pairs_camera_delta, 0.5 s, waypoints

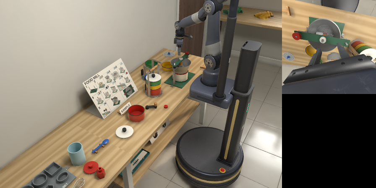R 308 -338 1998, 6 80 59, -16 59 -79, 54. Base. Camera 1182, -5 -81 -59

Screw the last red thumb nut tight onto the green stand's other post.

position x=-74 y=+74 z=-93 rotation rx=-2.8 ry=-33.7 rz=-24.3 | base forward=+0 left=+0 turn_left=+0.0
